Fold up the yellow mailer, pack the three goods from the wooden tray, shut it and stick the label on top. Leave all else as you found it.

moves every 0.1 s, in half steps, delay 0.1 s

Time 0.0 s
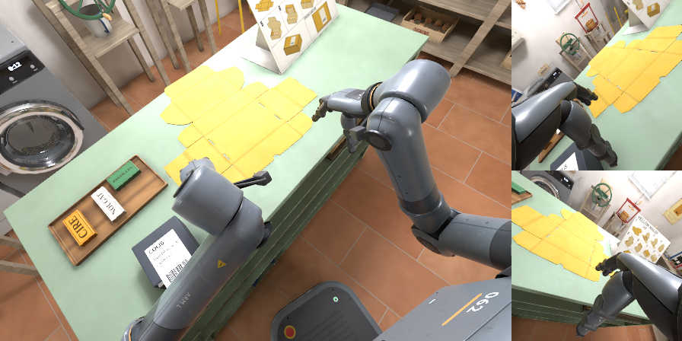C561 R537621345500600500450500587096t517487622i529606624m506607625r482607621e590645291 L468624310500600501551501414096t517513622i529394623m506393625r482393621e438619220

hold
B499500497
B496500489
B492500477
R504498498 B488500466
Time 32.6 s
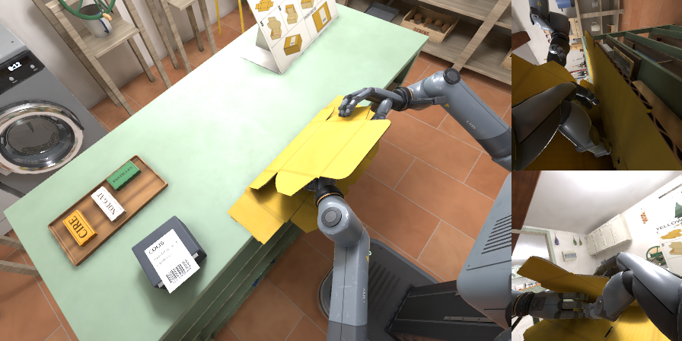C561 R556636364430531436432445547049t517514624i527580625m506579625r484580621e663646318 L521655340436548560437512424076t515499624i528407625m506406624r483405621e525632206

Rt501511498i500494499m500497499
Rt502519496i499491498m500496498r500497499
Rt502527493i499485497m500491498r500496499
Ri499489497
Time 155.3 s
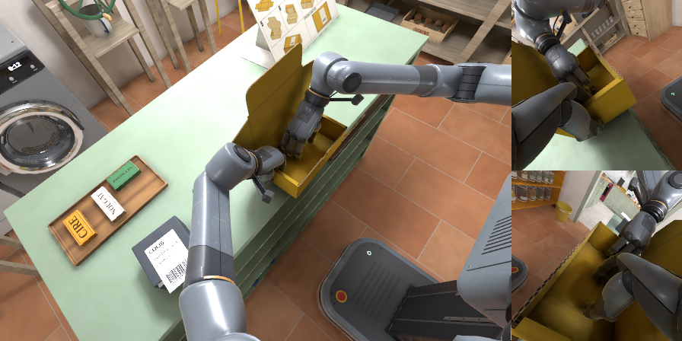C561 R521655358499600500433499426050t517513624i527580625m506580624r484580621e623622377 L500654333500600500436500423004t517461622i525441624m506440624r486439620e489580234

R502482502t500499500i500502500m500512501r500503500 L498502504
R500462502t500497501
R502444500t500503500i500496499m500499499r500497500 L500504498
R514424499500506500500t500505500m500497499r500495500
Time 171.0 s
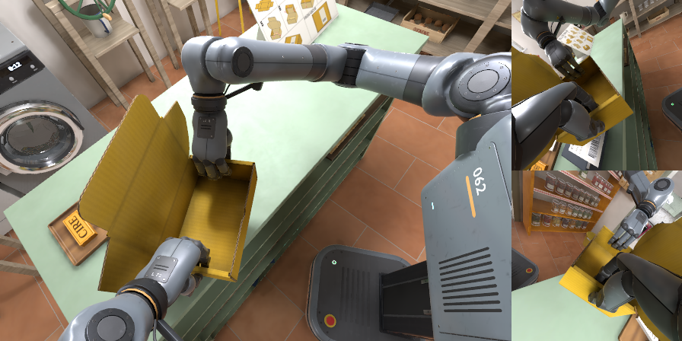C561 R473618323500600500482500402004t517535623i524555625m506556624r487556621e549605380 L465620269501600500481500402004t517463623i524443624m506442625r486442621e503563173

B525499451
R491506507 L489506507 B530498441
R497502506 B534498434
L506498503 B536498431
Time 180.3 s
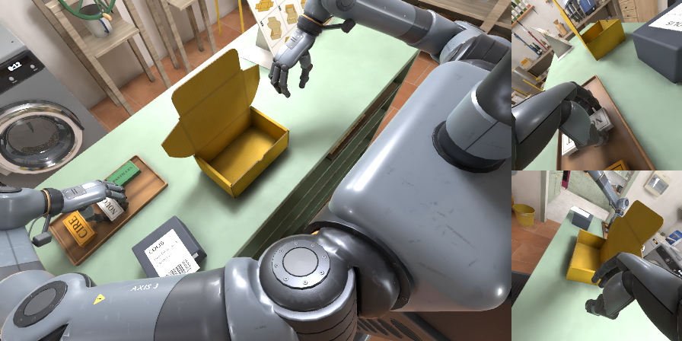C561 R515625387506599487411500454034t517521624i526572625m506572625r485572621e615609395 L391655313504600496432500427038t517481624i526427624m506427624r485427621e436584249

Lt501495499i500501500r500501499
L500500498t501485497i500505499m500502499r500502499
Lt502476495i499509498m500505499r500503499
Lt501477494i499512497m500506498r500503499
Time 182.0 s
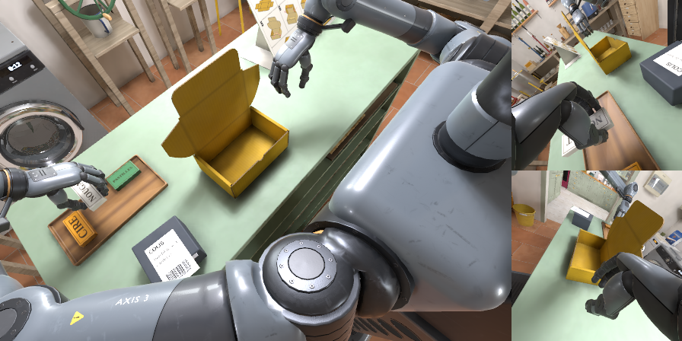C561 R515625387506599487411500454034t517521624i526572625m506572625r485572621e615609395 L391632312504600496432500427035t517479623i526428625m506428624r485428621e436573245

hold
hold
hold
L541492488
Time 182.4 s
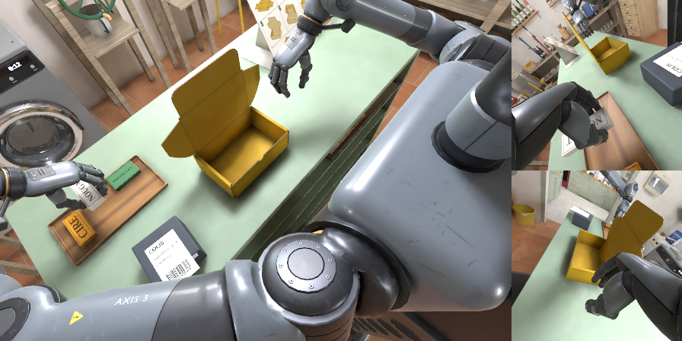C561 R515625387506599487411500454034t517521624i526572625m506572625r485572621e615609395 L391632312504600496432500427035t517479623i526428624m506428624r485428621e436573245

L583486476e522458418
R502498498 L600488468
L604492468
L603496470
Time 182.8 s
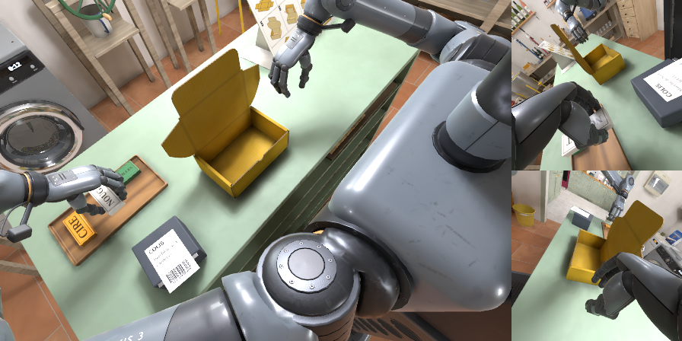C561 R515625387506599487411500454034t517521624i526572625m506572625r485572621e615608395 L408630307503600496432499427035t517479623i526428625m506428624r485428621e440566231

L603496472
L603498472
L603496474
L603496490
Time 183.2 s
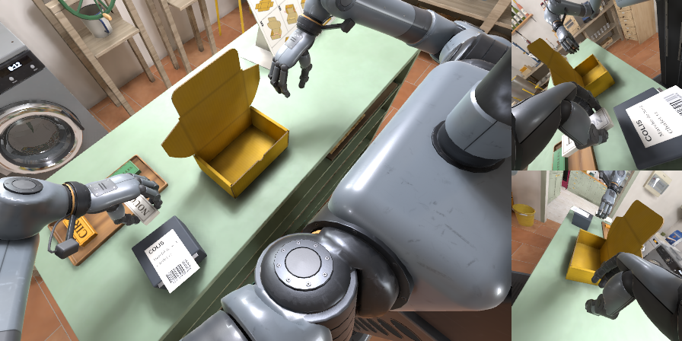C561 R515625387506599487411500454034t517521624i526572625m506572625r485572621e615608395 L431629301503600496432499427035t517479623i526428624m506428624r485428621e449560216

L601498514
L588502543
L576502568
L570502579
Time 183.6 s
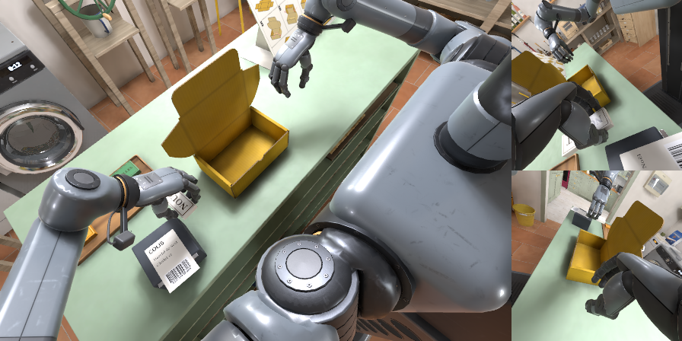C561 R515625387506599487411500454034t517521624i526572625m506572625r485572621e615608395 L451629306503600496432499427035t517479623i526428624m506428624r485428621e454558211

L568500581
L568500581e457514566
L568500581
L568502581
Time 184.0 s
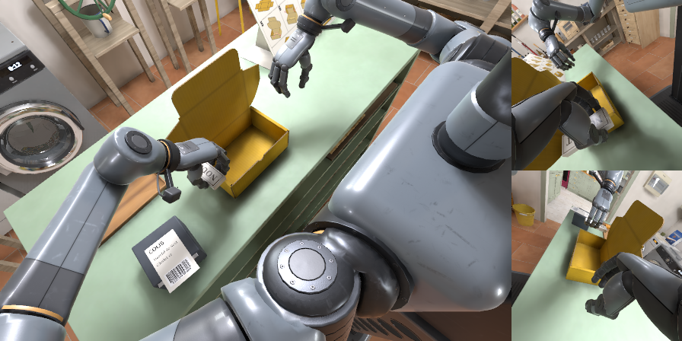C561 R515625387506599487411500454034t517521624i526572625m506572625r485572621e615609395 L467630324504600496432499427035t517479623i526428624m506428624r485428621e444562224

L568502581
L566504581
L563514577
L543548553
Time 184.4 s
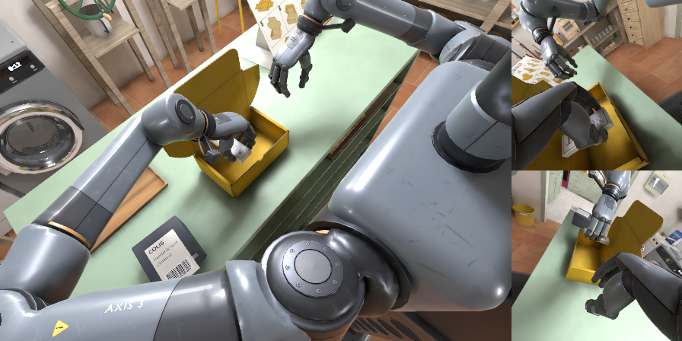C561 R515625387506599487411500454034t517521624i526572625m506572625r485572621e615609395 L482631342504600496432500427035t517479623i526428624m506428624r485428621e437565244

L519582526
L505598507
L500594498e498540518
L498570496
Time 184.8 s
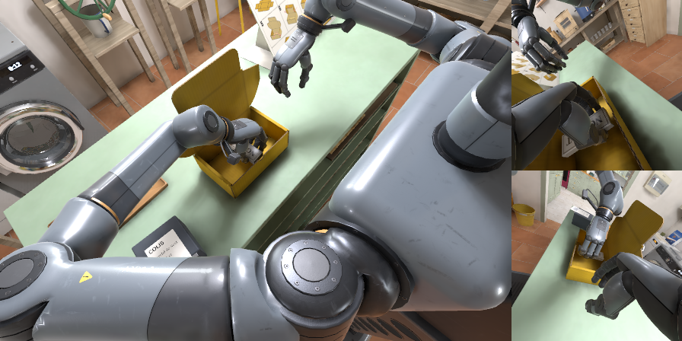C561 R515625387506599487411500454034t517521624i526572625m506572625r485572621e615609395 L487648347504600496432500427035t517479623i526428624m506428624r485428621e435572256

L498542498
L500518500
hold
hold
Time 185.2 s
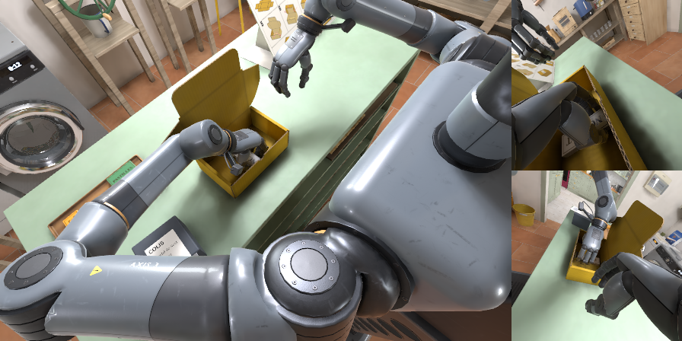C561 R515625387506599487411500454034t517521624i526572625m506572625r485572621e615609395 L487656347504600497432500427035t517479623i526428624m506428624r485428621e435577258

L498504500
Lt501482496i499510498m500505499r500502500
Lt500494499i500503499m500502499r500501500
Lt500501500i500499500m500499500r500499500
Lt500501500i500499500m500499500r500499500
Lt500501500i500498500m500498500r500498500
Lt500502500i500498500m500497500r500497500
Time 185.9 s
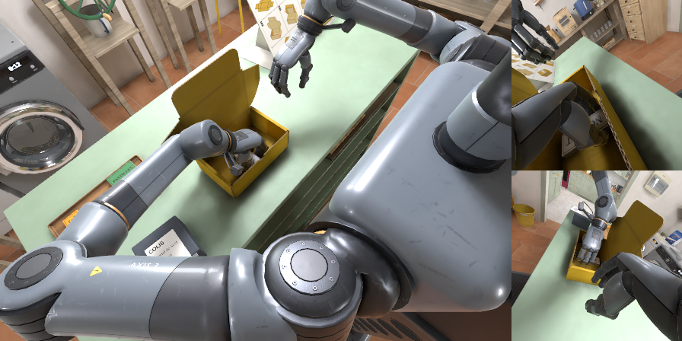C561 R515625387506599487411500454034t517521624i526572625m506572625r485572621e615609395 L486656347504600497432500427038t517481623i526427624m506427624r485427621e435577258

Lt500505500i501494500m500493500r499494500
Lt500511500i501490500m500487500r499490500
Lt500512500m500486501r499491500
Lt500511500m500488501
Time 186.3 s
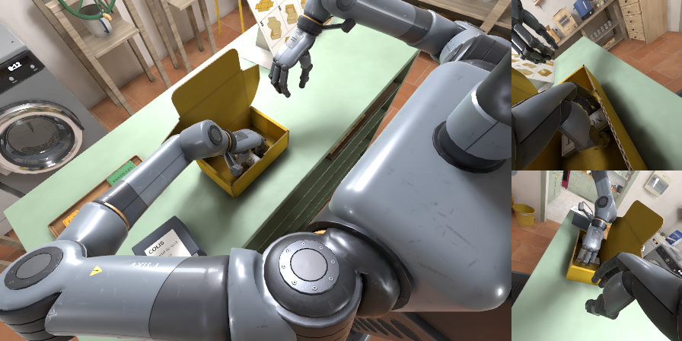C561 R515625387506599487411500454034t517521624i526572625m506572625r485572621e615609395 L486656347504600497432500427053t517488623i527419625m506419624r484419621e435577258

Lt500503500m500492501
Lt500498500
hold
Lt500497500
Lm500498501
hold
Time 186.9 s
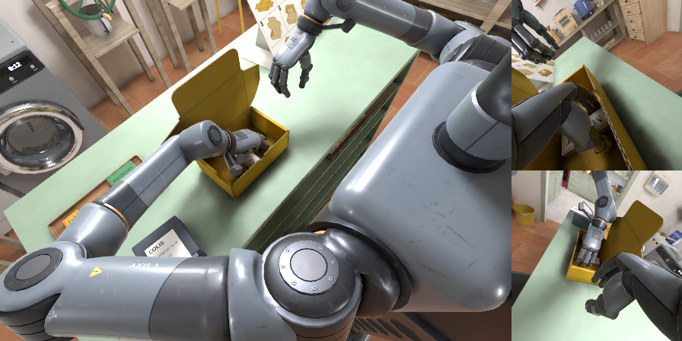C561 R515625387506599487411500454034t517521624i526572625m506572625r485572621e615609395 L486656347504600497432501427061t517491623i527416624m506412624r484415621e435577257

Lm500499501
L500500500
L500482498m500500501
L500460498
L500430500m500503500
L498410498m500503499
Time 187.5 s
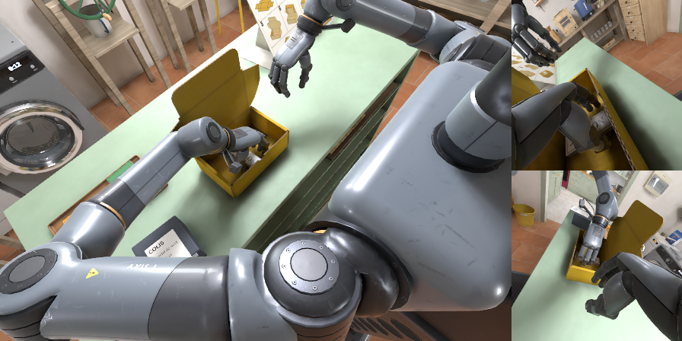C561 R515625387506599487411500454034t517521624i526572625m506572625r485572621e615609395 L486652347504600497432500427061t517491623i527416624m506412625r484415621e435575257

L485410486
L469424471
L447454450
L430482435
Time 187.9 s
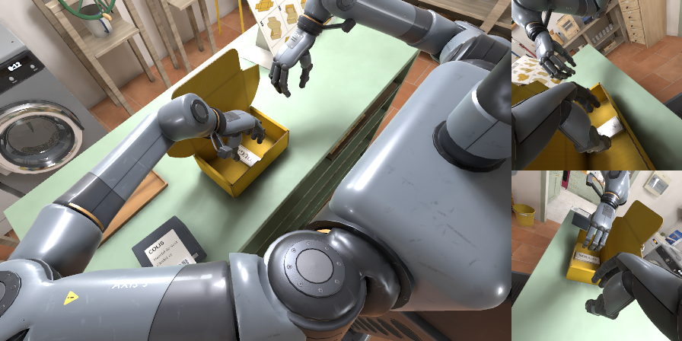C561 R516625388506599487411500454034t517521624i526572625m506572625r485572621e615609395 L483633344503600497432500427059t517491623i527416624m506415624r484415621e436566249

L423496428
L425498428
L425496430
L425496430
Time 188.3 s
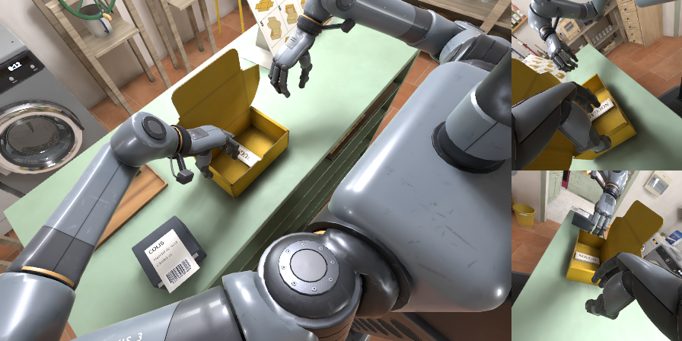C561 R515625387506599487411500454034t517521624i526572625m506572625r485572621e615609395 L467630329504600497432500427059t517491623i527416624m506415624r484415621e441564230

L425496430
L423498430
L420498432
L418498437500500500500t500502500i500497500m500498500r500497500
